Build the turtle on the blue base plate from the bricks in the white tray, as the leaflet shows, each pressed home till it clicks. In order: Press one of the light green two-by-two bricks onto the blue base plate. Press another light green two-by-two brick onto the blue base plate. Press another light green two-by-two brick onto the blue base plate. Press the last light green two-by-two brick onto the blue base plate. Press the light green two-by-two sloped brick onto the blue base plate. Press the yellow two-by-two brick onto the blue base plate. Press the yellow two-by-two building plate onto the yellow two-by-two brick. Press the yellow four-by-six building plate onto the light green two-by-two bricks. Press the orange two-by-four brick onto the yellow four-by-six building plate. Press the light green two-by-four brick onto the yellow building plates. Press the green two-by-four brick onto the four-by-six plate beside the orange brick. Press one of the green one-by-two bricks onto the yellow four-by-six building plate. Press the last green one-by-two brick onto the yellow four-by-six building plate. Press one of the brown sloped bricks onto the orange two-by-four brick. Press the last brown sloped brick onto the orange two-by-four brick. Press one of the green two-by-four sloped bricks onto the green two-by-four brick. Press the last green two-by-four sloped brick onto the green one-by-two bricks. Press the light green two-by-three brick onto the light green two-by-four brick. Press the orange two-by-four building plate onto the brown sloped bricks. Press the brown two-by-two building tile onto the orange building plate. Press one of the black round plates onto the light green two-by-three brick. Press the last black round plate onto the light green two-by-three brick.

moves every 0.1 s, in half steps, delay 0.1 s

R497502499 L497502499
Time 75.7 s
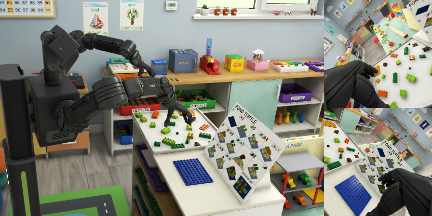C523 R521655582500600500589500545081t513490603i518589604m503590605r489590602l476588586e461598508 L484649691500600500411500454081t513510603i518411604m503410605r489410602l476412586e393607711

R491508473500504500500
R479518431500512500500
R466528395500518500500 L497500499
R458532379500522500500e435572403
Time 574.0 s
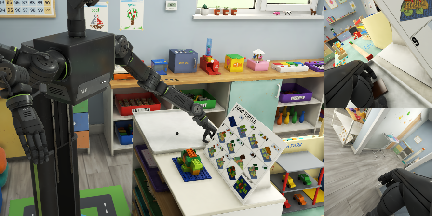C523 R421617454500600500563500422081t513490603i518589604m503590605r489590602l476588586e339555500 L575721659502596474400501498027t513488591i513433592m505463562r491466556l482467550e490640665

hold
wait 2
L501504502
L502502504
L502504504t499501500
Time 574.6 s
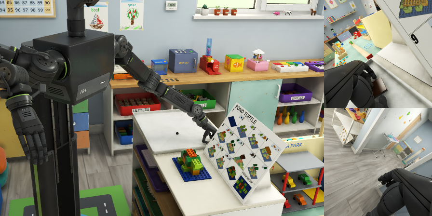C523 R421617454500600500563500422081t513490603i518589604m503590605r489590602l476588586e339555500 L575721659502597474400501498026t514487590i513433592m505463562r491466556l482467550e490640664

L503506503
hold
hold
hold
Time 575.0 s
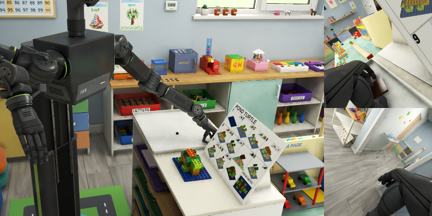C523 R421617454500600500563500422081t513490603i518589604m503590605r489590602l476588586e339555500 L575721660502597474400501498027t514488590i513433592m505463562r491466556l482467550e490640664

hold
Lt499495500i500505500
Lt500490500
Li500505500
L500506500t500496500i500505500
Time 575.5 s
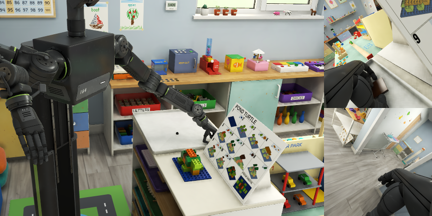C523 R421617454500600500563500422081t513490603i518589604m503590605r489590602l476588586e339555500 L575721660502597474400501498022t514485590i513437592m505463562r491466556l482467550e490640664

Lt500501500i501505500
Li501505498
Lt500491497i502512494m500500497r500500498l500500498
Lt502481493i504519489
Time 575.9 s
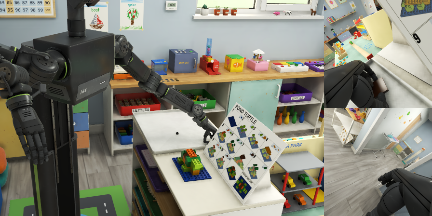C523 R421617454500600500563500422081t513490603i518589604m503590605r489590602l476588586e339555500 L576722660502597474400501498017t514482590i514441591m505463562r491466556l482467550e490640663

Lt502478492i504519490r500500497
Lt502475489i504522488m500500497l501500498
L500504500i505523488r500500498
L500500500m500500497r500500498l501500498
